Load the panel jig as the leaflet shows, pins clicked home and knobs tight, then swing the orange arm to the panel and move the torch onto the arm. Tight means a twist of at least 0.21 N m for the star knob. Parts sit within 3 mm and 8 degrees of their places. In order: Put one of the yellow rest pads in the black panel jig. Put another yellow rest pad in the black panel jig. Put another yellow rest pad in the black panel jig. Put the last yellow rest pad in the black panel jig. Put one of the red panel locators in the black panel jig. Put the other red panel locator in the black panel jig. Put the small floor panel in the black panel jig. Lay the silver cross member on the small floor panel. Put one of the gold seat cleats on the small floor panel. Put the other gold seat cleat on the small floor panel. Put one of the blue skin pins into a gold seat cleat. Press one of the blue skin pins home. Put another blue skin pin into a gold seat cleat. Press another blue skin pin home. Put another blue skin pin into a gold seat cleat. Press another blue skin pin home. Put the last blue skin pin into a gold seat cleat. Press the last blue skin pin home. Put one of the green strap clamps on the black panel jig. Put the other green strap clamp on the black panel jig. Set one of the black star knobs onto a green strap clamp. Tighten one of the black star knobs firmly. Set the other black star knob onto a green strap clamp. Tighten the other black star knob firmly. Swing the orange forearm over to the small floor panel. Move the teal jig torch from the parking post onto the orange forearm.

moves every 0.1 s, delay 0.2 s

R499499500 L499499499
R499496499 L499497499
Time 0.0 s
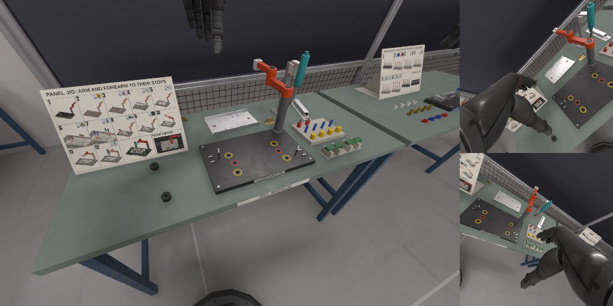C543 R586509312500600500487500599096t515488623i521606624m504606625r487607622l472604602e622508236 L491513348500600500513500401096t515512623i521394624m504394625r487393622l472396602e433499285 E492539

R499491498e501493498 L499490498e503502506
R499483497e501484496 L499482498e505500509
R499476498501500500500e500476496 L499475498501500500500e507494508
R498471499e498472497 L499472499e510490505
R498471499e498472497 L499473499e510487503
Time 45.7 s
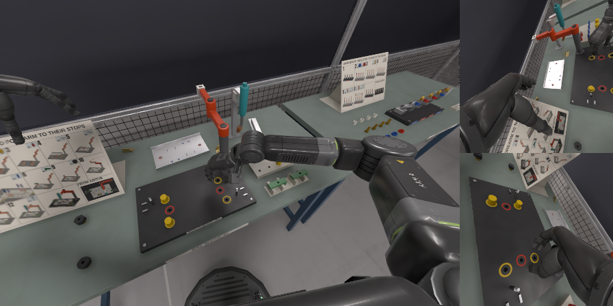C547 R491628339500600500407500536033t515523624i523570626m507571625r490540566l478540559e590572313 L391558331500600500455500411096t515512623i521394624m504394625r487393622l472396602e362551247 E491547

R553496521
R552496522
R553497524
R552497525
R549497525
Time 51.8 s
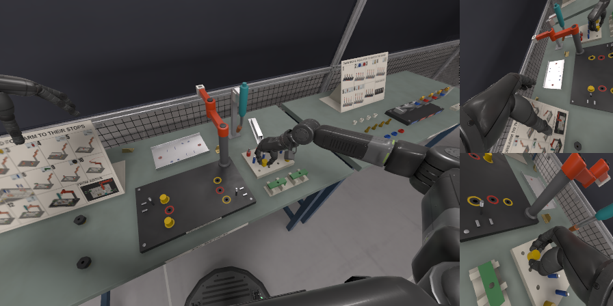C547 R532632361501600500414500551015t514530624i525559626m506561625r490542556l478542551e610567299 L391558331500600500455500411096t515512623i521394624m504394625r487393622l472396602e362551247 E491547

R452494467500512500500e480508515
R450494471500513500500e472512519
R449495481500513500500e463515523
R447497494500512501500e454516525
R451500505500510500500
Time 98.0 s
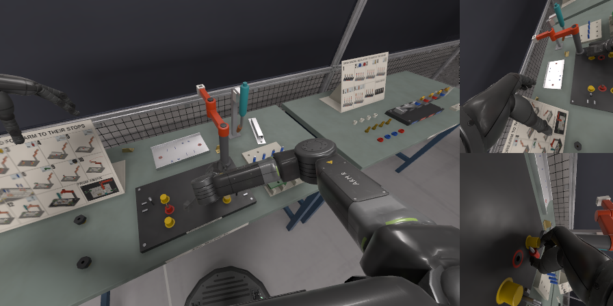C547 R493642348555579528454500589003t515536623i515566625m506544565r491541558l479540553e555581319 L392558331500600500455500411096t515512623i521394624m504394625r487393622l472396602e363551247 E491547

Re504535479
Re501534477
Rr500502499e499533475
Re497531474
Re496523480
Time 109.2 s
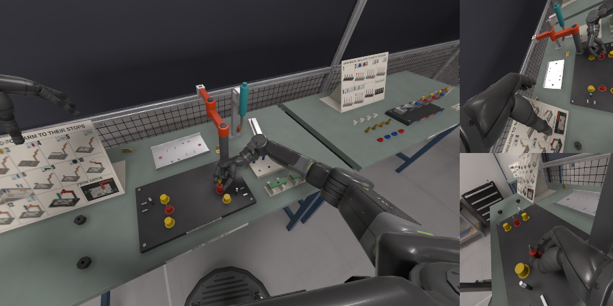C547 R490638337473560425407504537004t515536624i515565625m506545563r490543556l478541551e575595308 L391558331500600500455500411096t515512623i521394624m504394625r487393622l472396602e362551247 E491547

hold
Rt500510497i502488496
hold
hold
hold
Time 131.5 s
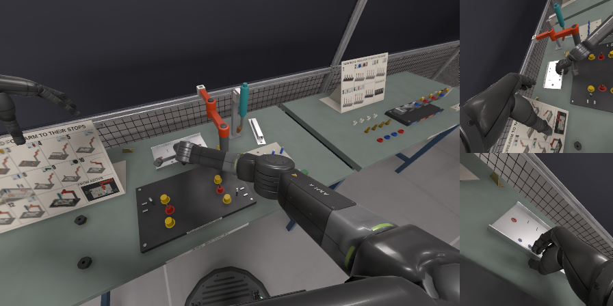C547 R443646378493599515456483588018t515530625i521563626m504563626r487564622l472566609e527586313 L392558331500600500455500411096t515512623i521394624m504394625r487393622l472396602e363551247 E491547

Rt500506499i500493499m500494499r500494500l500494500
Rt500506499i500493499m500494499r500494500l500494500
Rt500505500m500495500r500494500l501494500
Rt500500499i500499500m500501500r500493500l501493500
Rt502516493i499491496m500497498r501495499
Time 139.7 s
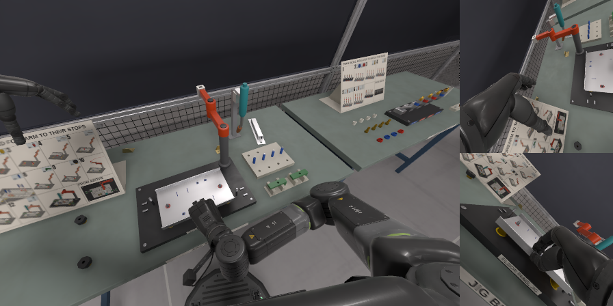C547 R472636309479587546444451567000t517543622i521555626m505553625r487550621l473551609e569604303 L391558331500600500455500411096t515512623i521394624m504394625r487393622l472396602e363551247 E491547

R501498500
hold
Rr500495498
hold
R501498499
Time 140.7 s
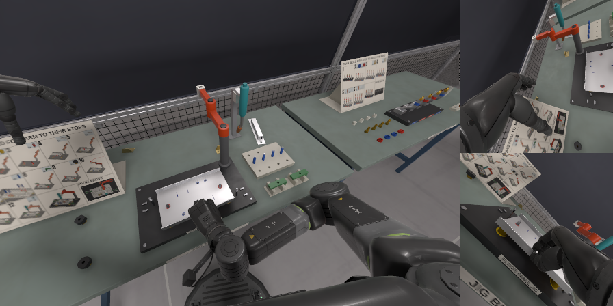C547 R472636309479587545444452567000t517543622i521555626m504552625r488551621l473551609e569604303 L391558331500600500455500411096t515512623i521394624m504394625r487393622l472396602e363551247 E491547

Rt499500500i500500501m497499500r499500500
Rt499499500i500501500m497501500r500501500l500501500
Rt499498500i499501500m499501500r500502500l500502500
Rt499498500i499501499m499502499r500502500l500503500
Rt499497500i500502499m499503499r500503500l500504500
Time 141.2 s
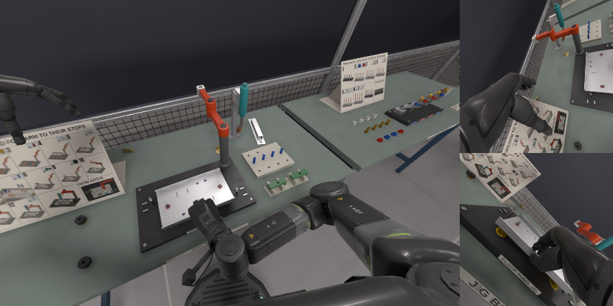C547 R472636309479587545444452567000t518541623i521558627m503554625r488552622l473551609e569604303 L391558331500600500455500411096t515512623i521394624m504394625r487393622l472396602e363551247 E491547

R501500500t498494501i500504499m500506500r500508500l500508500
Rt498493501i500503499m501505501
Rt498495501i500501500l500507500
Rt499498501m501501500r500502500
Rt500497500i500502500m501503500r500503500l500505500
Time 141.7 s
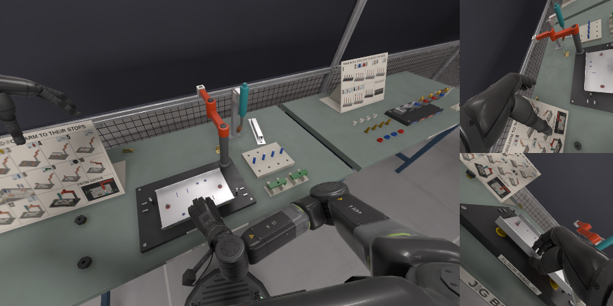C547 R472636309480587545444452567012t516534624i521561625m503560625r488560622l473560609e569604303 L391558331500600500455500411096t515512623i521394624m504394625r487393622l472396602e363551247 E491547

R501498500t500498500r500503500
R502491500
R501482500m500501500
R496474504
R487468509e483488514
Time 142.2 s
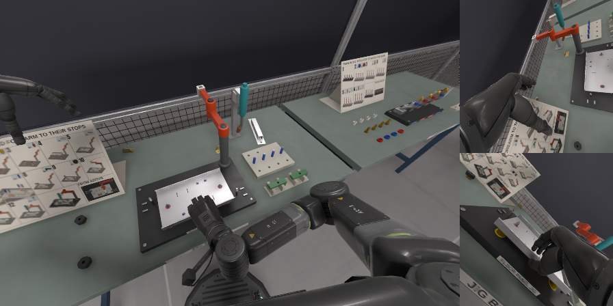C547 R472634309480587545444452567017t515531624i521563625m504563625r488564622l473565609e569604303 L391558331500600500455500411096t515512623i521394624m504394625r487393622l472396602e363551247 E491547

R477467517e475485517
R467471524e469485516
R464477527e469486513
R466479525500500501500e471487511
R473482520e476489508
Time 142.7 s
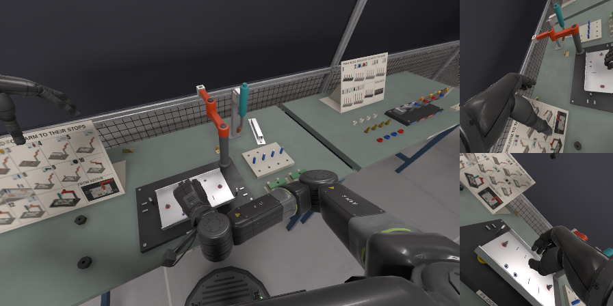C547 R461620317480587545444452567018t515530624i521563625m504563625r488564622l473566609e560598310 L391558331500600500455500411096t515512623i521394624m504394625r487393622l472396602e363551247 E491547

R478486516e481491506
R486490510
R495495504
hold
hold
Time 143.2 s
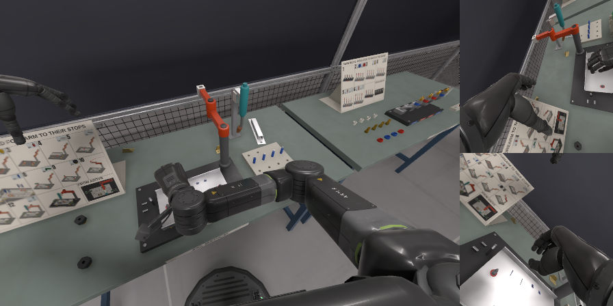C547 R449613326479587545444452567018t515530624i521563625m504563625r488564622l473566609e548593313 L392558331500600500455500411096t515512623i521394624m504394625r487393622l472396602e363551247 E491547

R501499499
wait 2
R501500499
hold
R501500499
hold
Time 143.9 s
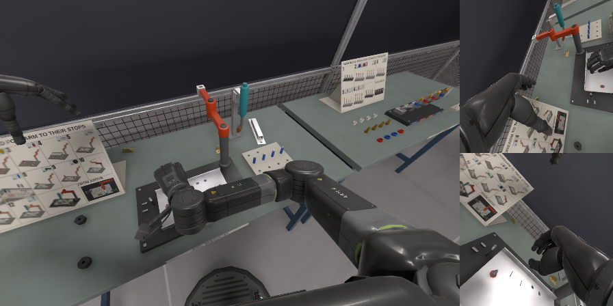C547 R449613326479587545444451567018t515530624i521563625m504563625r488564622l473566609e548593313 L392558331500600500455500411096t515512623i521394624m504394625r487393622l472396602e363551247 E491547

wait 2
B500498503
B499494511
B498488523
B498482535
B498476545
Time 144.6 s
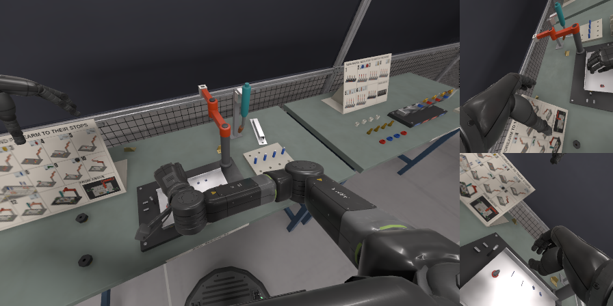C547 R449613326479587545444452567018t515530624i521563625m504563625r488564622l473566609e549593313 L392559331500600500455500411096t515512623i521394624m504394625r487393622l472396602e363551248 E491547

B497471554
B497466562
B497463568
B497460575
B497459578
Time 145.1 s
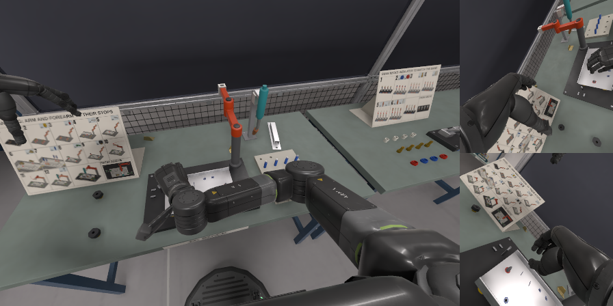C547 R450613326479587545444451567018t515530624i521563625m504563625r488564622l473566609e549593312 L392558331500600500455500411096t515512623i521394624m504394625r487393622l472396602e362551251 E491547

B497457580
B497457580
B497459577
B497461574
B497464568
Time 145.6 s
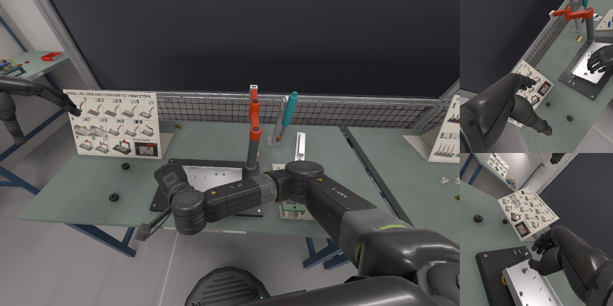C547 R449613326479587545444451567018t515530624i521563625m504563625r488564622l473566609e548593312 L392558331500600501455500411096t515512623i521394624m504394625r487393622l472396602e361551252 E491547

B497467562
B498471555
B498476544
B498482534
B498488523
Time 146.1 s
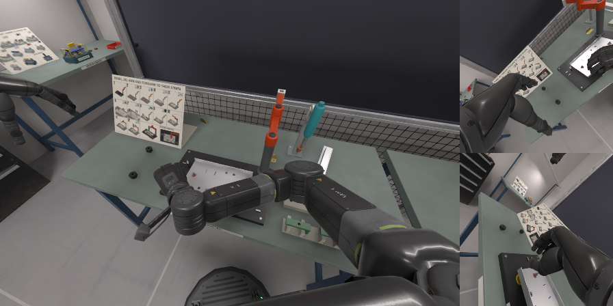C547 R449613326479587545444451567018t515530624i521563625m504563625r488564622l473566609e547593313 L391558331500600501455501411096t515512623i521394624m504394625r487393622l472396602e361551250 E491547

B499494511
hold
hold
hold
hold
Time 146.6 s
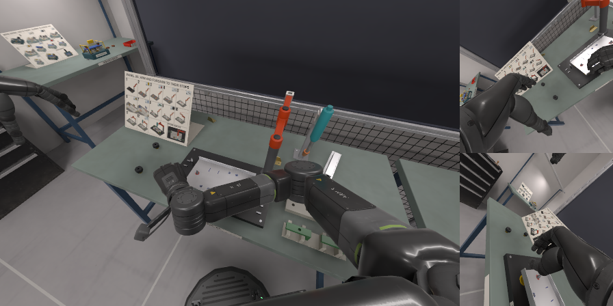C547 R449613326479587545444451567018t515530624i521563625m504563625r488564622l473566609e548593314 L391558331500600500455500411096t515512623i521394624m504394625r487393622l472396602e362551247 E491547

hold
hold
hold
hold
hold
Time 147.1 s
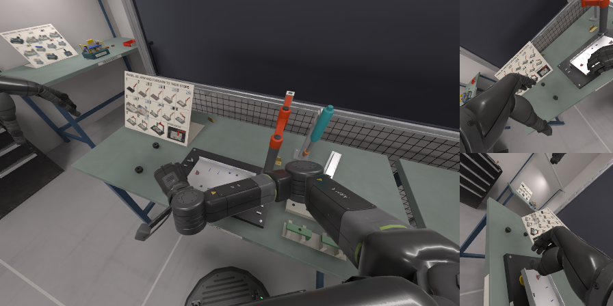C547 R449613326479587545444451567018t515530624i521563625m504563625r488564622l473566609e548593313 L392558331500600500455500411096t515512623i521394624m504394625r487393622l472396602e363551247 E491547

Rt500498501i500504501m500501500
Rt500487502i501516503m500509502r500493496l501498499
Rt500472502i502528502m501524503r501480480l504485492
Rt500464499i502531499m502532502r503475459l507474475
Rt500470496i502526496m502532498r504486458l506477458
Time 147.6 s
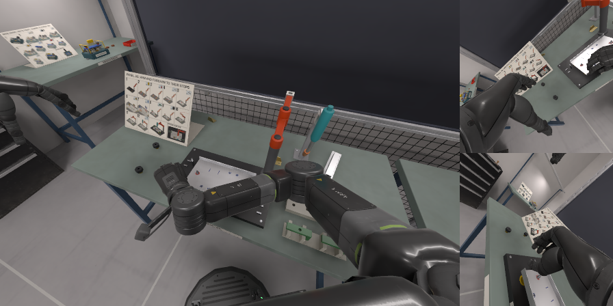C547 R449613326479587545444451567033t515523626i522574628m504569627r487559619l473564609e548593313 L392558331500600500455500411096t515512623i521394624m504394625r487393622l472396602e363551247 E491547

Rm502521497r502497470l504491462
Rt500493498r499503487
Rr499501492l500500494
Rl500501497
Rr500500498l500500499
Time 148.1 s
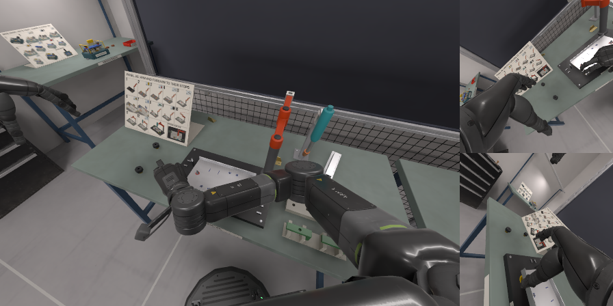C547 R449613326479587545444451567096t515488623i524605624m507606626r491541570l479539562e548593313 L392558331500600500455500411096t515512623i521394624m504394625r487393622l472396602e363551247 E491547

Rr500500499
Rl500500499
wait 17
R512501501499499500500t500507502i500495501m500498500
R523503503498499499500t500513502i500490501m500492500
R536505506497499499500t500516501i500486501m500488500
R544507507496498498500i500489500m500488500e547494500
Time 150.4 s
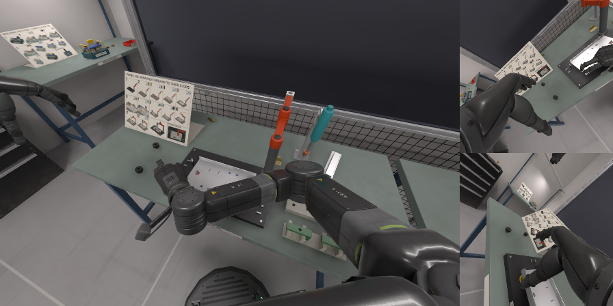C547 R450613326479587545444452567096t515489623i524604625m507606625r490540566l479539559e550593313 L392558331500600500455500411096t515512623i521394624m504394625r487393622l472396602e363551247 E491547

R550509508495497498500t500509500i500489500m500488500e555489498
R554509508495497498500t500511500i500489500m500488500e560486494
R555509509495497498500t500514500i500489500m500488500e561483489
R555509509495497497500t500511500i500489500m500488500
R554509509495497497500t500508500i500495500m500488500
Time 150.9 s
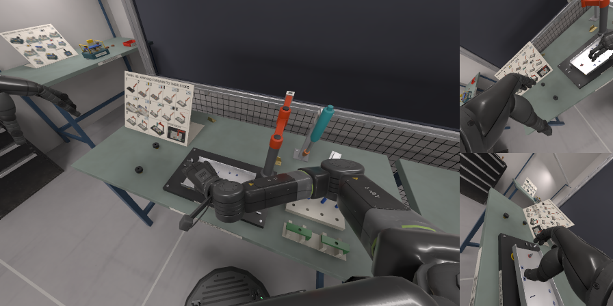C547 R472618329480590538440458568062t515509625i524584626m507587625r490540566l479539559e575589312 L392558331500600500455500411096t515512623i521394624m504394625r487393622l472396602e363551247 E491547

R555510509494497497500t500502500i500495500m500495500
R555510508494497497500t500503500m500496500e551472474
R555509509494497497500t501506499i499494499m500496499r500500499e548469472
R555507506494497496500t500501500i500499500m500498500r500499500e543468470
R555505503493496496500e538468468
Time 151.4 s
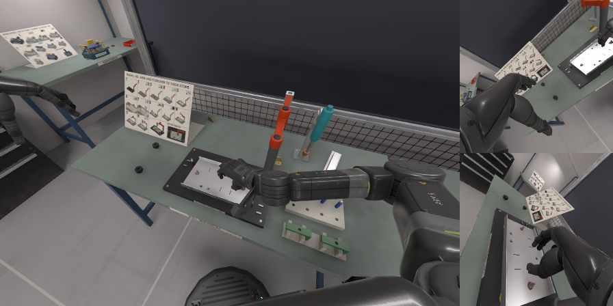C547 R500623334483594528434468568038t515520625i524573626m507574626r490540566l479539559e604578301 L391558331500600500455500411096t515512623i521394624m504394625r487393622l472396602e362551247 E491547

R557503499493496496500e535466465
R556501495493496496500t500499500
R555498491494496495500r500501500
R555496489493496494500
R554496492493496494500
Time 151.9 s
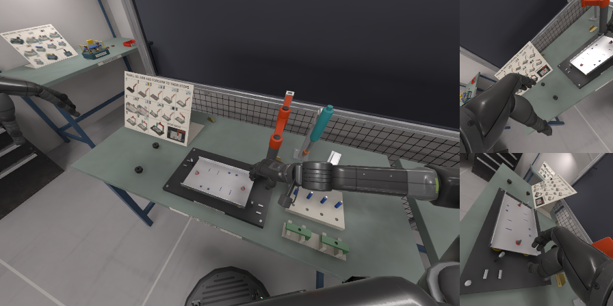C547 R528626334488598516428480567035t515522625i524572626m507571625r490540566l479539559e623562284 L391558331500600500455500411096t515512623i521394624m504394625r487393622l472396602e362551247 E491547

R554497498493496495500
R554498505494496496500
R554499511496497497500
R552500517497498498500
R551501522497498498500
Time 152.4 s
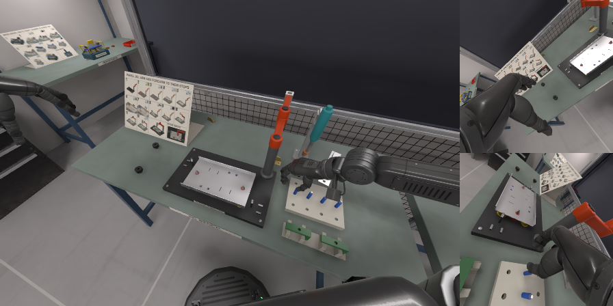C547 R556625331496600505423494563035t515522625i524572626m507571625r490540566l479539559e631553265 L391558331500600500455500411096t515512623i521394624m504394625r487393622l472396602e362551247 E491547

R549502526498498498500
R548503529498498498500
R546505531
R544506532
R543506534
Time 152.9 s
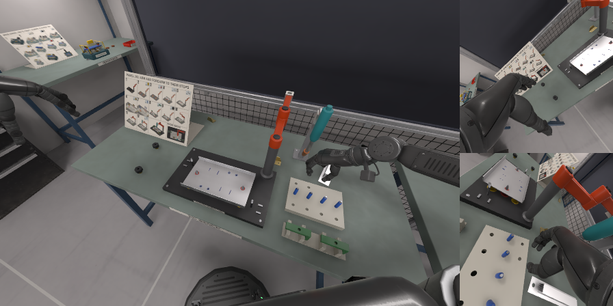C547 R582626343499600501421499561035t515522625i524572626m507571625r490540566l479539559e632552263 L391558331500600500455500411096t515512623i521394624m504394625r487393622l472396602e362551247 E491547

R542506535
R540507535e487506533
R537506534
R532505530
R526507523
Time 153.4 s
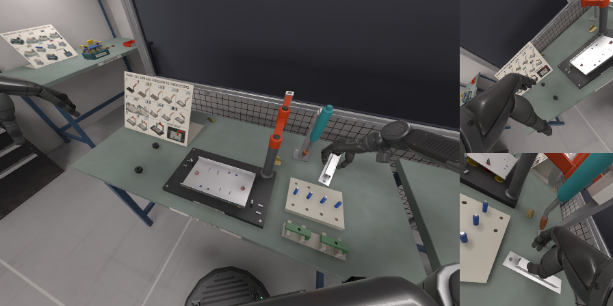C547 R604630359499600500420499561035t515522625i524572626m507571625r490540566l479539559e627556275 L391558331500600500455500411096t515512623i521394624m504394625r487393622l472396602e362551247 E491547

R517510514
R508512507
R503509501
hold
R500499499
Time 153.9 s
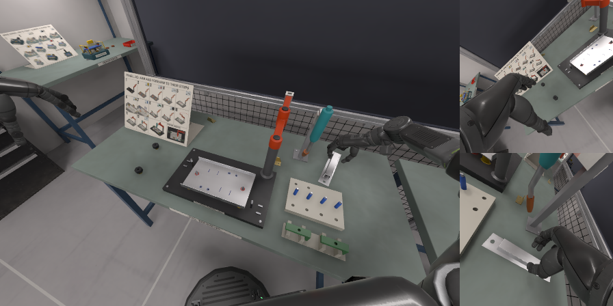C547 R615635370499600500420499561035t515522625i524572626m507571625r490540566l479539559e620561288 L391559331500600500455500411096t515512623i521394624m504394625r487393622l472396602e362551247 E491547

L500499499
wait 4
R499498499
hold
hold
hold
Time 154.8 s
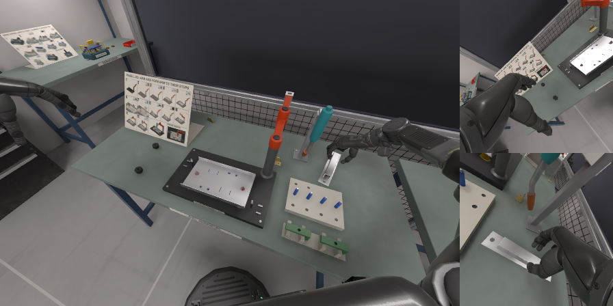C547 R616636370500600500421500561035t515522625i524572626m507571625r490540566l479539559e620562288 L391559331500600500455500411096t515512623i521394624m504394625r487393622l472396602e362551247 E491547

R498506498
R497513497
R497518498
R499518499
R499515500
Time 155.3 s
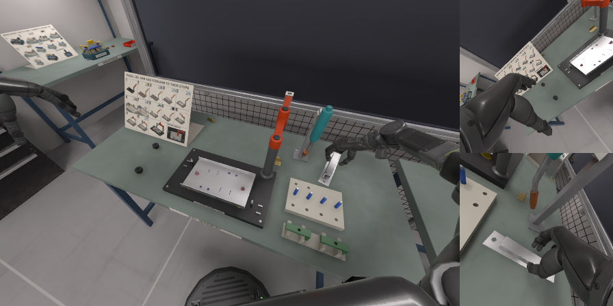C547 R615639369500600500421500561035t515522625i524572626m507571625r490540566l479539559e619563288 L391559331500600500455500411096t515512623i521394624m504394625r487393622l472396602e362551247 E491547

R500511499
R500505499
hold
hold
Rt500505500i500494500m500495500
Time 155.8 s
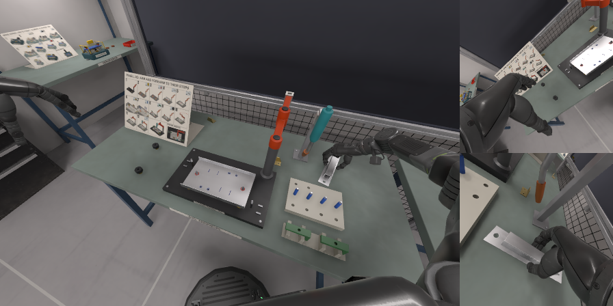C547 R615646369500600500421500561035t515522625i524572626m507571625r490540566l479539559e617567290 L391559331500600500455500411096t515512623i521394624m504394625r487393622l472396602e362551247 E491547

hold
Rt500505500i500494500m500494500
Rt500505500i500494500m500494500
Rt500505500i500493500m500494500
Rt500505499i499496499m500497499
Rt501516495i499493497m499494496r500500498l500501498
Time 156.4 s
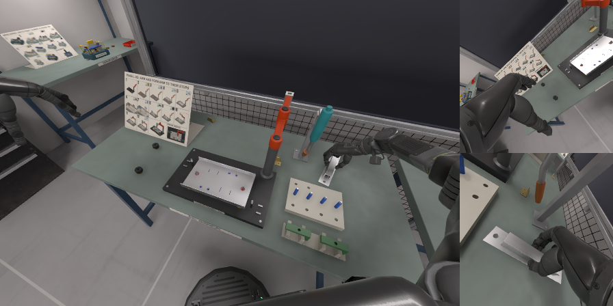C547 R615645370500600500421500561023t515527625i524565626m507565626r490540566l479539559e617566290 L391559331500600500455500411096t515512623i521394624m504394625r487393622l472396602e362551247 E491547

Rt502527490i498488495m499489494r500500497l501500497
Rt503529489i498486495m499487494r500500497l501500497
Ri498485495m499486494r500500497l501501498
Rr500500497l501500498
Rr500500497l500500498
Rr500500497l500500498
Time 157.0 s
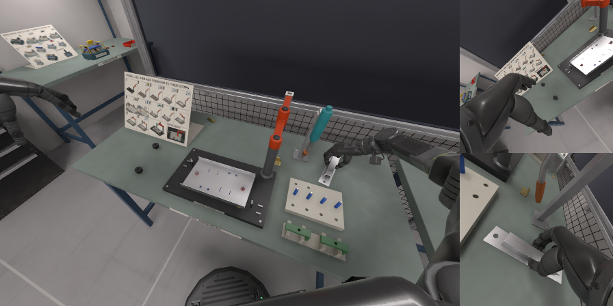C547 R615646369500600500421500561020t515529624i524564625m506564625r490540563l479540556e617567290 L391559331500600500455500411096t515512623i521394624m504394625r487393622l472396602e362551247 E491547

hold
R499496499i497485495r500501497l500501498
R499492499
R500482500
R500471500r499501499l500501499e508484494
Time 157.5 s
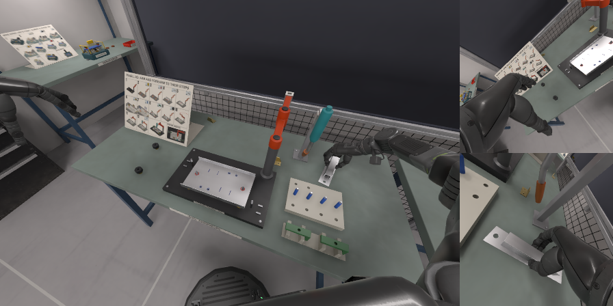C547 R615645369500600500420500561020t515529624i524564625m506564625r490540559l479540553e617566290 L391559331500600500455500411096t515512623i521394624m504394625r487393622l472396602e362551247 E491547

R500458499e511478491
R500449498e511477488
R500442498r500501499e510478488
R499442499e507481490
R499441499e506483492
